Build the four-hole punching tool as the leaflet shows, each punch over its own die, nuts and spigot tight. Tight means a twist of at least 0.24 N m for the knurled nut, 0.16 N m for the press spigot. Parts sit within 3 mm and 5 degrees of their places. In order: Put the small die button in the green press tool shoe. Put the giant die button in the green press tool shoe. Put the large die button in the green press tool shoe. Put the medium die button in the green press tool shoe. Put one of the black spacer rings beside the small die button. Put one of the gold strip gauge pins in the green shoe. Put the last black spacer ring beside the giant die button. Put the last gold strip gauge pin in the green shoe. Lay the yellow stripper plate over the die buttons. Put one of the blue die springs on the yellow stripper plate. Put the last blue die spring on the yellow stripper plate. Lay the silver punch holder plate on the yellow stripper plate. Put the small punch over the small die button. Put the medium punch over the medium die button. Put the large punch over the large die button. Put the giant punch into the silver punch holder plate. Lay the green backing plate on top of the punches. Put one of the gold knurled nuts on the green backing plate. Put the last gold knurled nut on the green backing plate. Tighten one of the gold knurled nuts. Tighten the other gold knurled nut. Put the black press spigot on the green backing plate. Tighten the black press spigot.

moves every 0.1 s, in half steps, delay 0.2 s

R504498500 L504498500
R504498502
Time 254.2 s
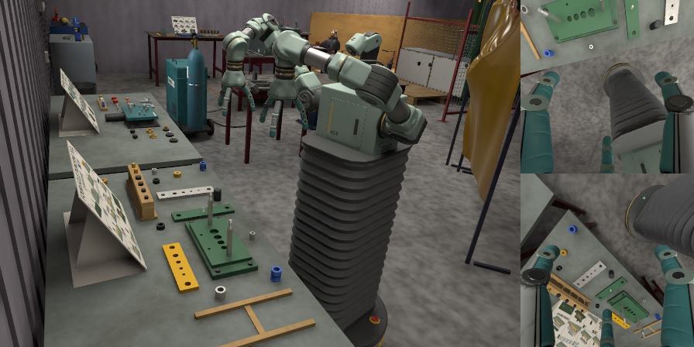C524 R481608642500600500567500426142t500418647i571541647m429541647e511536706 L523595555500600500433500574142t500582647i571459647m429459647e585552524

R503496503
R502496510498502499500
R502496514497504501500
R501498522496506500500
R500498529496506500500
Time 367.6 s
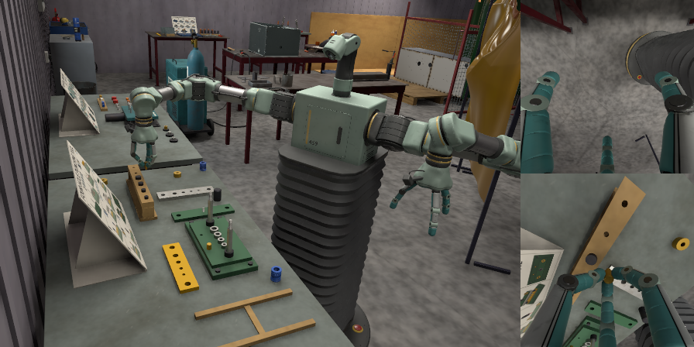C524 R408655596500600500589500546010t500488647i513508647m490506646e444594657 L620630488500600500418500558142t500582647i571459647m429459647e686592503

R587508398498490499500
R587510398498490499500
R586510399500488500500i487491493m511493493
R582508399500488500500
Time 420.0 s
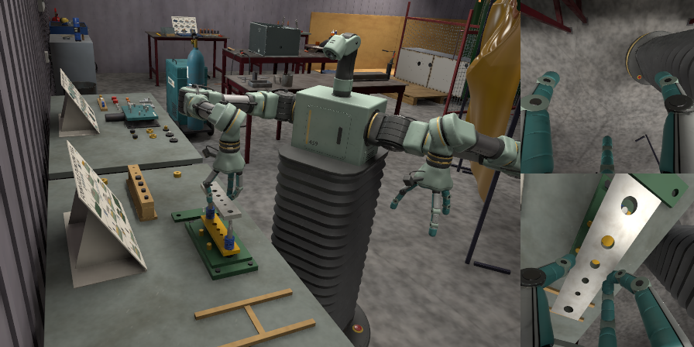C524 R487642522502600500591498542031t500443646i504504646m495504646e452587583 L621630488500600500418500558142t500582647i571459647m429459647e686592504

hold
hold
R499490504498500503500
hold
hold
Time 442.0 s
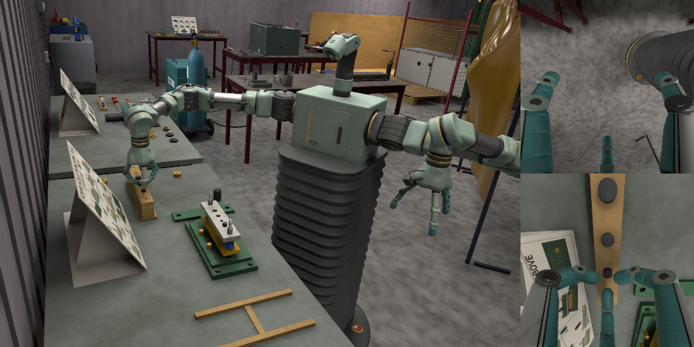C524 R409663571501600500600499490026t500479632i518511633m482511632e439599634 L621630488500600500418500558142t500582647i571459647m429459647e686592504

R499528502
R500520503
hold
hold
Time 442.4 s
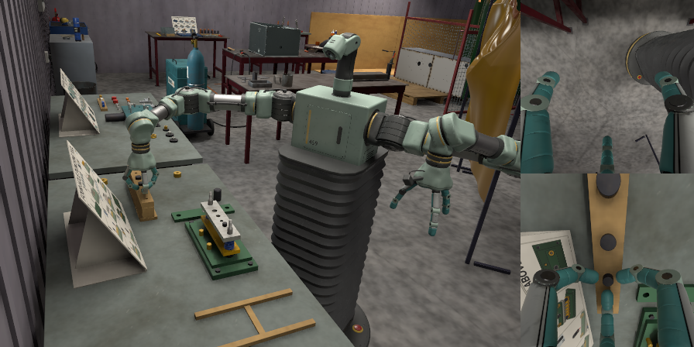C524 R409668570500600500600500491028t500478632i519511633m481511633e439601634 L621630488500600500418500558142t500582647i571459647m429459647e686592504

hold
hold
Rt500505501i496498501m504498501
hold
Rt500505500m504498500
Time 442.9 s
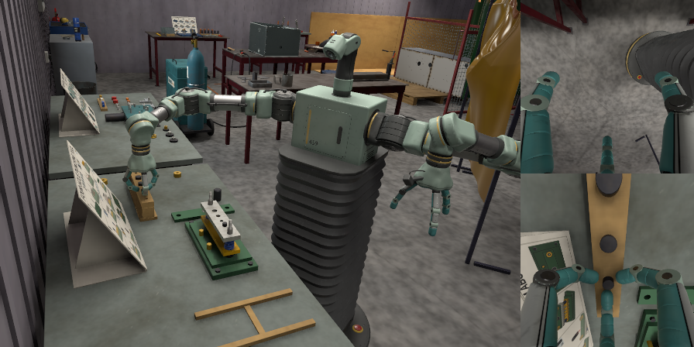C524 R409669570500600500600500491026t500479632i518510632m481510632e439601634 L621630488500600500418500558142t500582647i571459647m429459647e686592504

R502502501t500504500i496498500m505498500
Rt500503500i496498500m504498500
Rt500503500i496498500m504498500
Rt500499500i501500500m502499500
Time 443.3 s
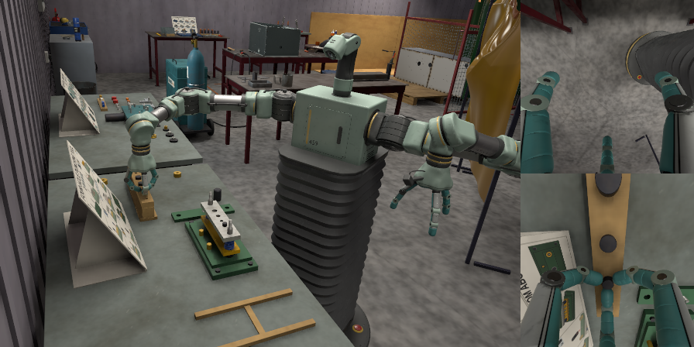C524 R409669570500600500600500491015t500485632i514508632m487508632e439601634 L621630488500600500418500558142t500582647i571459647m429459647e686592504

Rt500501499i497499498m503498498
R500502503t500503497i494497496m505497496
Rt500506497i492496495m507496495
R500490503t500505497
R502470504
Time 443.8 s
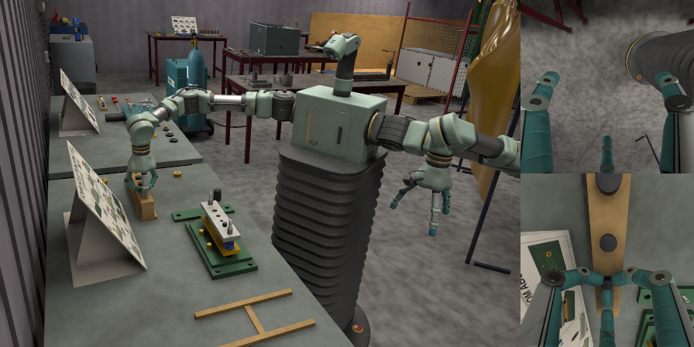C524 R409669570500600500600500491012t500486631i512507631m488507631e439602634 L621630488500600500418500558142t500582647i571459647m429459647e686592504

R502442501
R503412500
R506392499
R511382496
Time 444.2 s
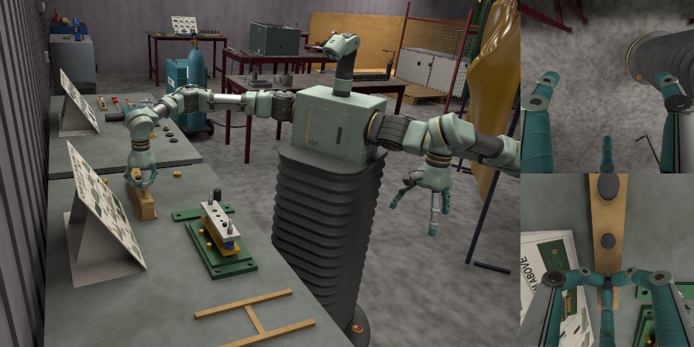C524 R409661570500600500600500491011t500487631i512507631m488507631e439598635 L620630488500600500418500558142t500582647i571459647m429459647e686592504

R530394480500496500500
R559418455502488501500
R587450435502478501500
R601476429502468501500
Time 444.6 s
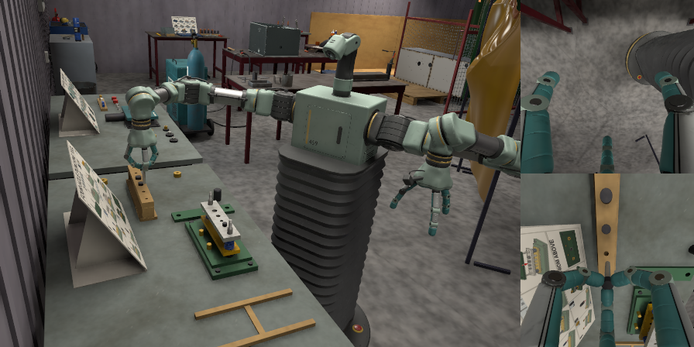C524 R414643567500600499600500493011t500487631i512507631m488507631e440590633 L621630488500600500418500558142t500582647i571459647m429459647e686592504

R602492432501462498500
R595498437501458498500
R586500439500458497500
R581500443498456499500
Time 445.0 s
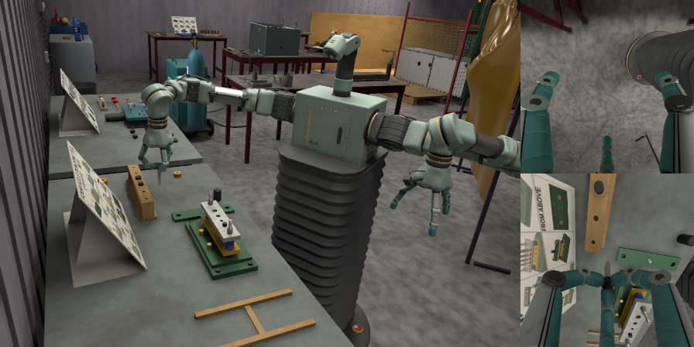C524 R431640554499600501599500515011t500487631i512507631m488507631e440588624 L621630488500600500418500558142t500582647i571459647m429459647e686592504

R578500443498456499500
R577500445500456500500
R575500447500456500500
R574500448500456500500
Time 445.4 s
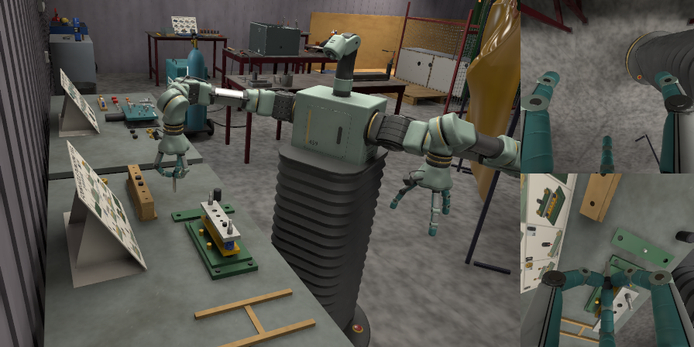C524 R445641543500600500591500541011t500487631i512507631m488507631e441587614 L621630488500600500418500558142t500582647i571459647m429459647e686592504

R577498448500458500500
R578498446498458499500
R585502441498458499500
R592506434498460499500
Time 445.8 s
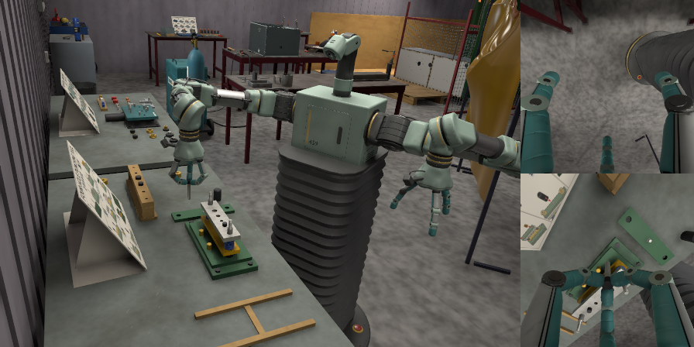C524 R459641533499600501577500563011t500487631i512507631m488507631e444586602 L621630488500600500418500558142t500582647i571459647m429459647e686592504

R597508428500466500500
R597504428500474500500
R582506441500482500500
R556510462
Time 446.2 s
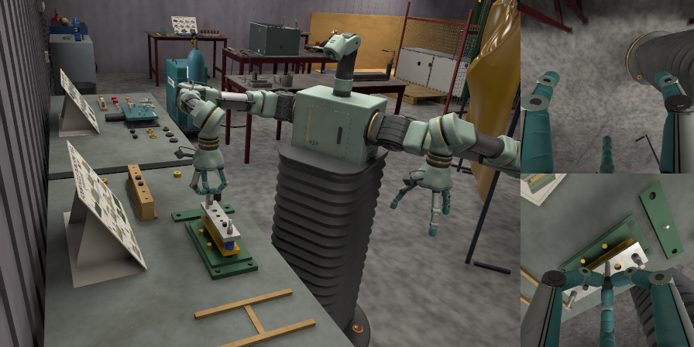C524 R473642522500600501563500578011t500487631i512507631m488507631e448586591 L621630488500600500418500558142t500582647i571459647m429459647e686592504

R529514482i494495496
R511508496
hold
hold
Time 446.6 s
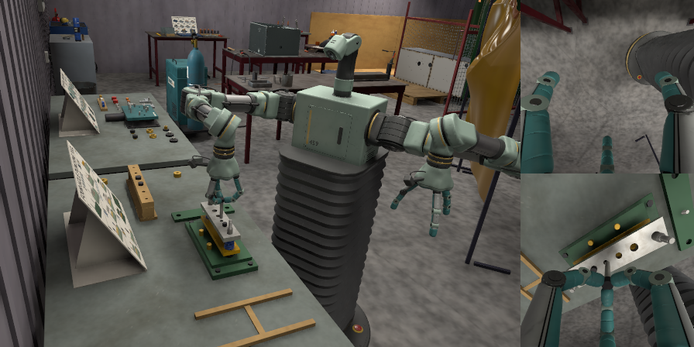C524 R483645515499600501558500581011t500487631i512507631m488507631e454587579 L621630488500600500418500558142t500582647i571459647m429459647e686592504

hold
hold
hold
R498498499
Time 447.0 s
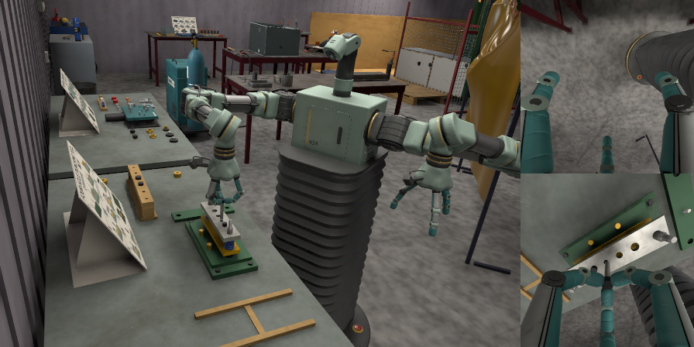C524 R483645515500600500558500581011t500486631i512507631m488507631e454587579 L621630488500600500418500558142t500582647i571459647m429459647e686592504

R497500498
R498502499
hold
R502500501
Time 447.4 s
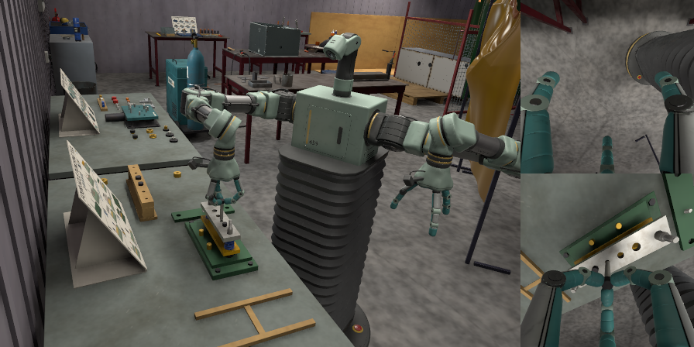C524 R483645514500600501558500581011t500486631i512507631m488507631e454587579 L621630488500600500418500558142t500582647i571459647m429459647e686592504

R502502501
R502504501
R500504503
hold
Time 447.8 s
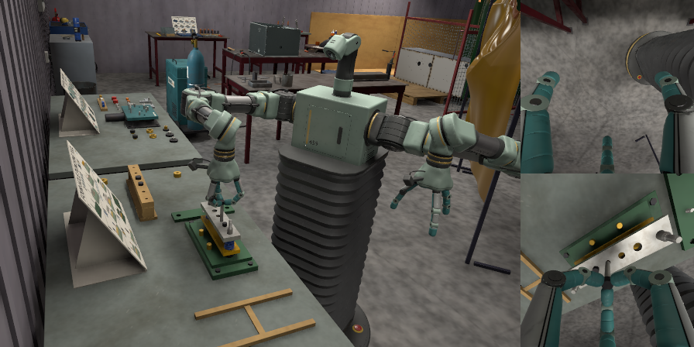C524 R483646514500600501558500581011t500486631i512507631m488507631e455588578 L621630488500600500418500558142t500582647i571459647m429459647e686592504

hold
hold
R499506504497500500500
R499516504496500499500
R496526505496500499500
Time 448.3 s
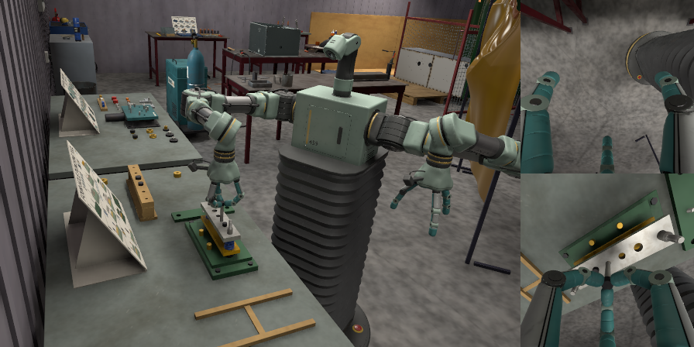C524 R483647514500600500558500581011t500486631i512506631m488507631e454588578 L621630488500600500418500558142t500582647i571459647m429459647e686592504

R495532506496500499500
R496536505
R496536505
R499532504
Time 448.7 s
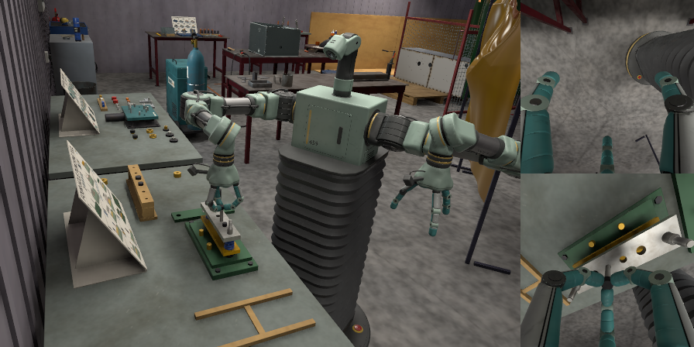C524 R483651514500600498558501581011t500486631i513506631m488507631e453592580 L621630488500600500418500558142t500582647i571459647m429459647e686592504

R499528504
R500522503
R500518503
R500510503
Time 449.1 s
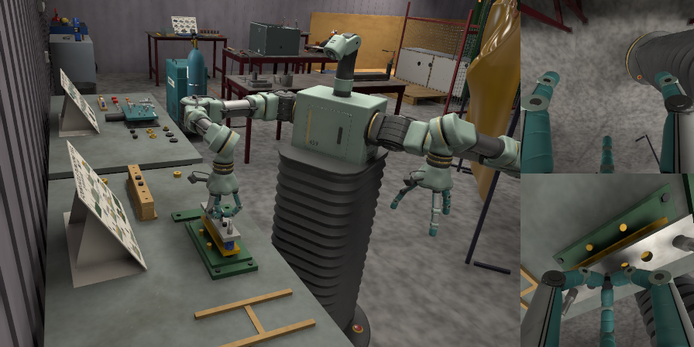C524 R483658514500600498558502581011t500486632i513506631m488507631e453596580 L621630488500600500418500558142t500582647i571459647m429459647e686592504

hold
hold
hold
hold
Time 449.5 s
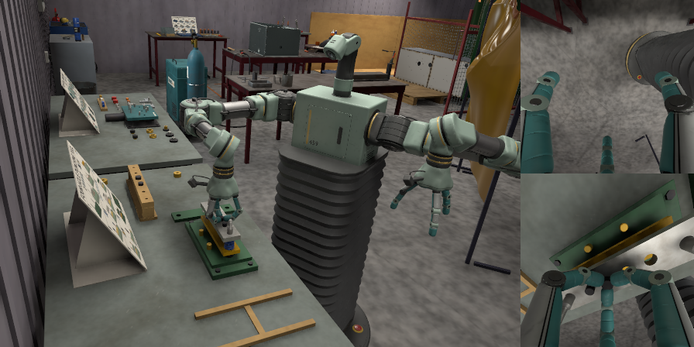C524 R483660514500600498558502581011t500486631i512506631m488507631e453597580 L621630488500600500418500558142t500582647i571459647m429459647e686592504

R500498503500502500500t500502499i496498498m504498498
R500498503500504500500t500501500i499500500m501500500
R499498504500506500500t500499500i501500500m499501500
R499496504500506500500t500498500i502501500m498501500
R499496504500506500500t500497499i502501499m498501499
R499494504500506500500
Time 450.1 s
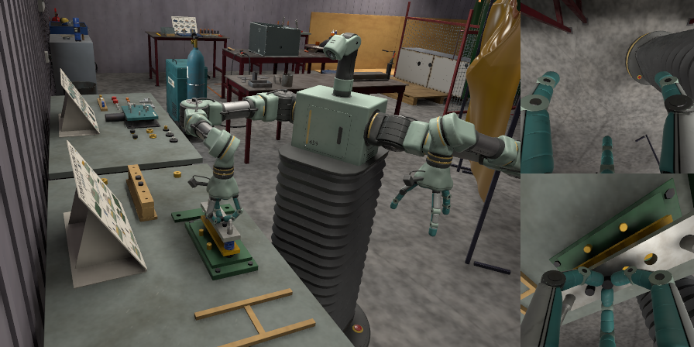C524 R483660515500600498560502580014t500485632i514507632m487508632e453598580 L621630488500600500418500558142t500582647i571459647m429459647e686592504

R500482503
R498466503t500499501i501501501m499501501
R480452517500502500500m498501501
R457450537500506500500
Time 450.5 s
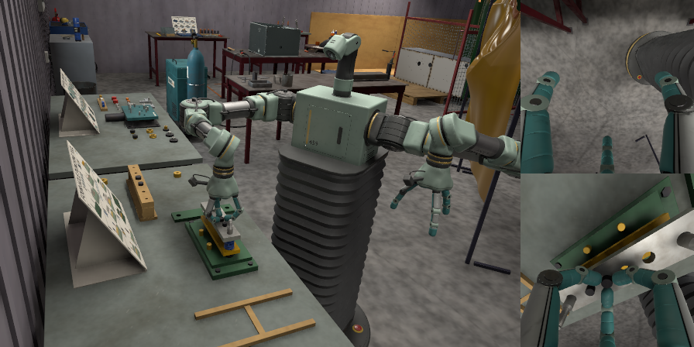C524 R483658515500600498563502578018t500483631i515508631m486508631e453596580 L621630488500600500418500558142t500582647i571459647m429459647e686592504

R433462565500512500500
R420480583500518500500
R408496588501528498500
R403504585501534498500
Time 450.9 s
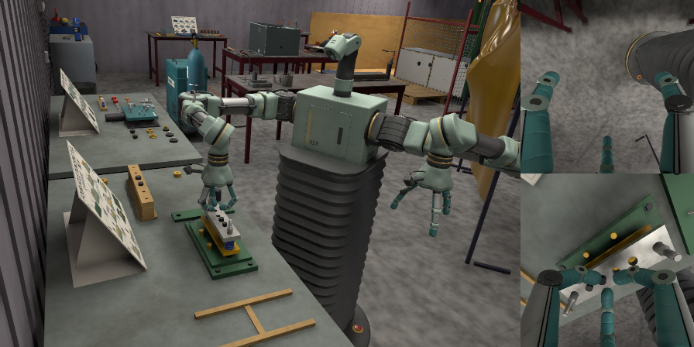C524 R475651522499600498566502575020t500482632i516509632m484509632e447592591 L621630488500600500418500558142t500582647i571459647m429459647e686592504

R403508582501538498500
R404508580500540500500
R408506578500542500500
R409506577500542500500
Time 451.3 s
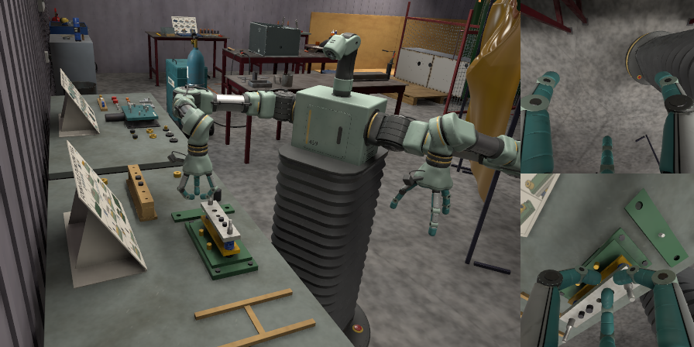C524 R458652536500600498580501560020t500482632i516509632m484509632e441593609 L621630488500600500418500558142t500582647i571459647m429459647e686592504

R415506576501542498500
R418506576503542500500
R418506576503542500500
R414506578502542501500
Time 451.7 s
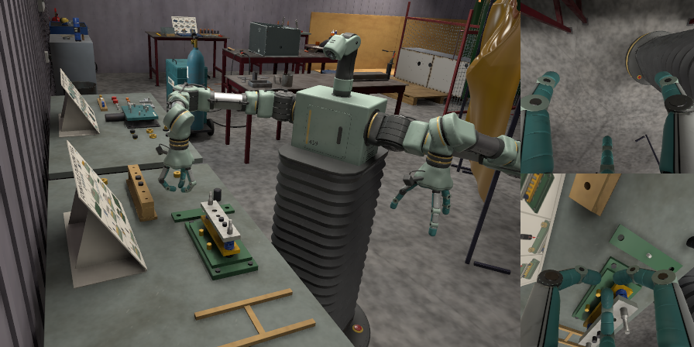C524 R442653550500600498593500537020t500482632i516509632m484509632e439595623 L621630488500600500418500558142t500582647i571459647m429459647e686592504

R409506581502542501500
R403506585502540501500
R404508588500536500500
R404512588500530500500
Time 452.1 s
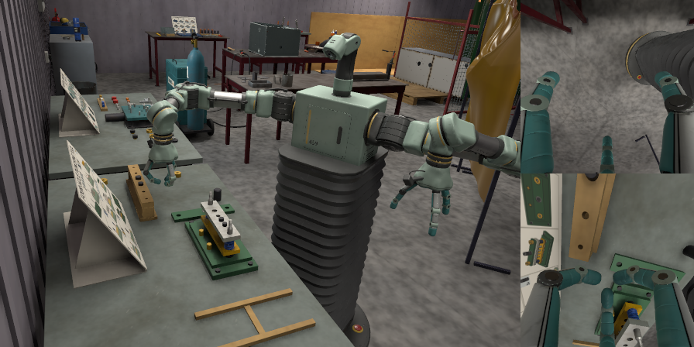C524 R426655564500600500599500511020t500482632i516509632m484509632e439596635 L621630488500600500418500558142t500582647i571459647m429459647e686592504

R412516584500522500500
R422522574502516501500
R447526553
R471526528
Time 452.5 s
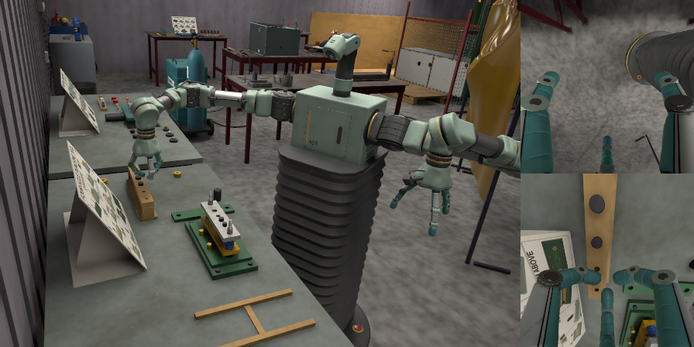C524 R409657579500600500600500494020t500482632i516509632m484509632e440597643 L621630488500600500418500558142t500582647i571459647m429459647e686592504

R490518510
hold
hold
hold
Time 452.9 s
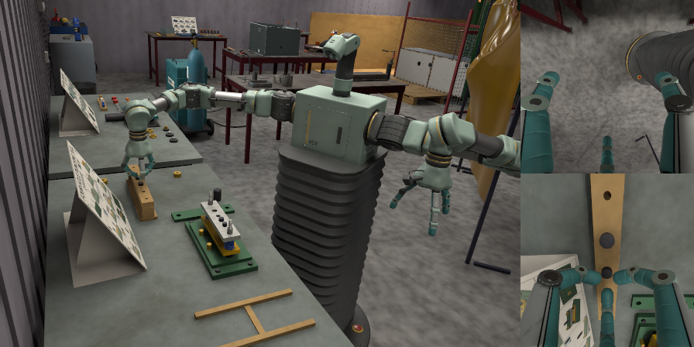C524 R403662584500600500600500491020t500482632i516509632m484509632e440599644 L620630488500600500418500558142t500582647i571459647m429459647e686592504

hold
hold
hold
R503496500
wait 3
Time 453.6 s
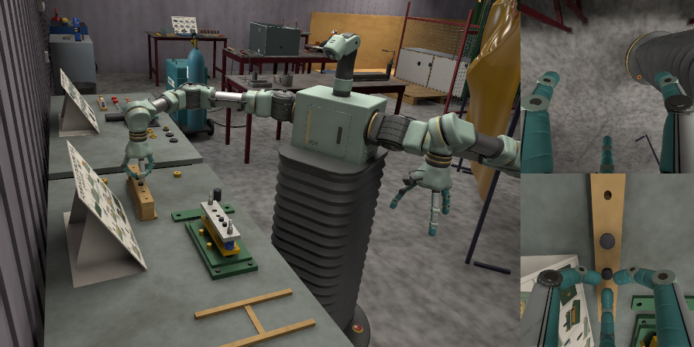C524 R404662584500600500600500491020t500482632i516509632m484509632e440599644 L620630488500600500418500558142t500582647i571459647m429459647e686592504

R503504500t500496500i504503500m496502500
R503512500t500495500i505503500
R502524497
R502530497498502499500
R502530497t500499500
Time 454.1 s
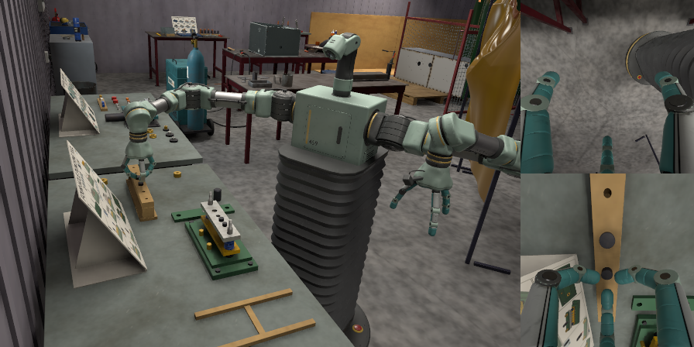C524 R404664583500600500600500491028t500478632i519511632m481511632e440600644 L621630488500600500418500558142t500582647i571459647m429459647e686592504

R503522500
R502512501500500500500
hold
hold
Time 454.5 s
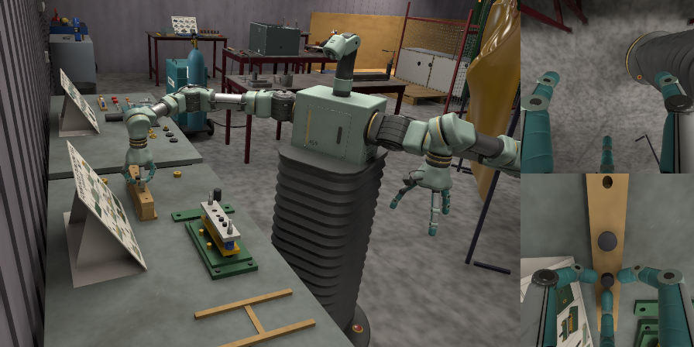C524 R404669583500600500600500490030t500477632i520512632m480511632e440602643 L620630488500600500418500558142t500582647i571459647m429459647e686592504

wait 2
Ri500500501
hold
R503500502
Rt500499501
hold
R500500503
Ri500501501
Rt500505500i496498500m504498500
hold
Ri496498500
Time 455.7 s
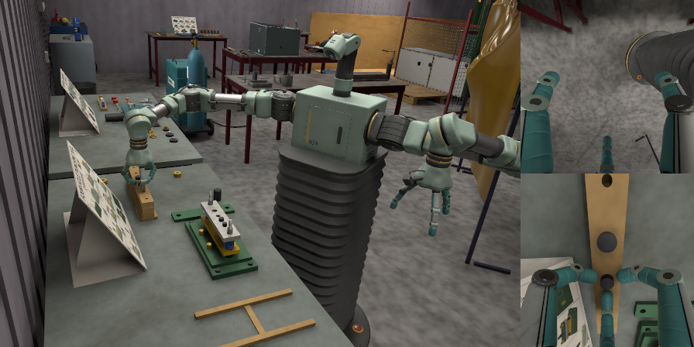C524 R404669583500600500600500491030t500477632i520511632m480511632e440602643 L621630488500600500418500558142t500582647i571459647m429459647e686592504

R502500501t500503500i496498500m504498500
Rt500503500i496498500
Rt500503500i496498500m504498500
Rt500501500i501500500m504498500
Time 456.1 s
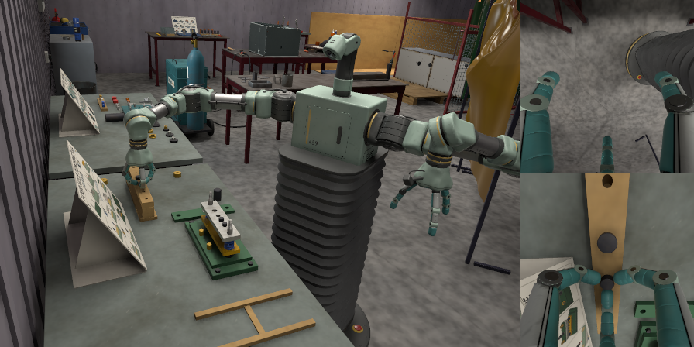C524 R404669583500600500600500491019t500482632i515509632m485509632e440602643 L621630488500600500418500558142t500582647i571459647m429459647e686592504

Rt500499500i499500500m500499500
Rt500502499i496498498m503498498
Rt500504497i493496496m505497496
R502490501t500506497i492495495m507496495
R502472501
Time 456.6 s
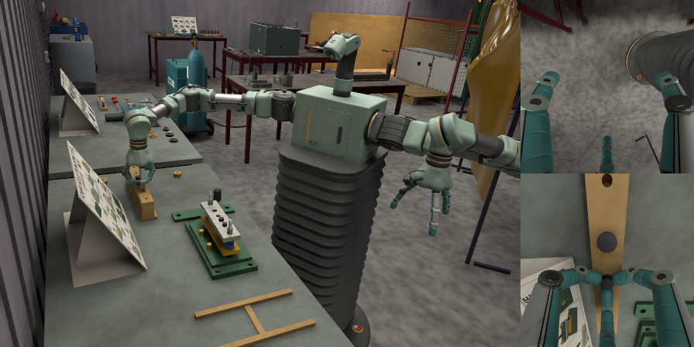C524 R404669583500600500600500491015t500483632i513508632m487507632e440602643 L621630488500600500418500558142t500582647i571459647m429459647e686592504

R501442498
R503408500
R508384496
R514372491
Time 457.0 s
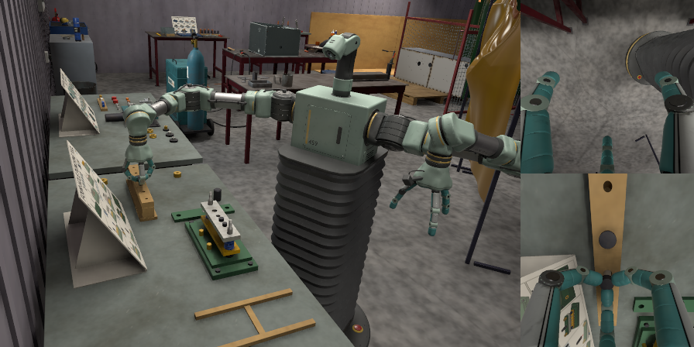C524 R404661583500600500600500491014t500484632i513508632m488507631e440599643 L620630488500600500418500558142t500582647i571459647m429459647e686592504

R535386474500494500500
R562418451500486500500
R586456432500476500500e498474463
R603484423501468498500
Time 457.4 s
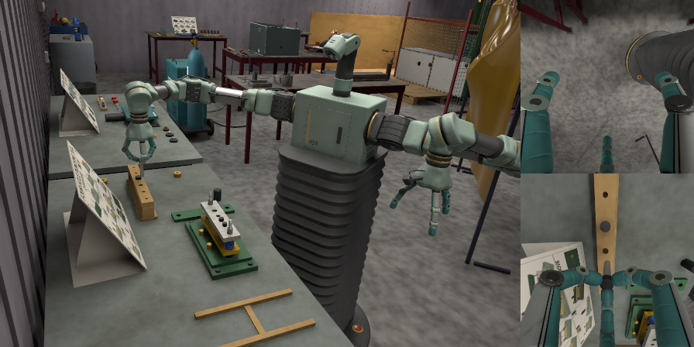C524 R409642578500600499600500494014t500484632i513508632m488507631e440591642 L621630488500600500418500558142t500582647i571459647m429459647e686592504

R603498423501462498500
R594504428500460500500
R585504434500458500500
R581504436500456500500
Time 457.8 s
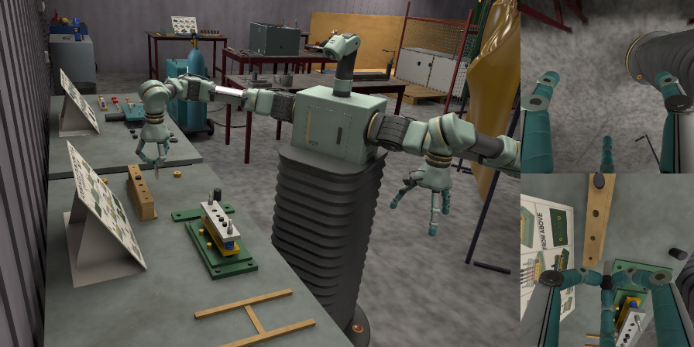C524 R426640564500600500599500515014t500484632i513507632m488507631e440589633 L621630488500600500418500558142t500582647i571459647m429459647e686592504

R580500437498456499500
R582498441498456499500
R582496444498456499500
R583498443500456500500
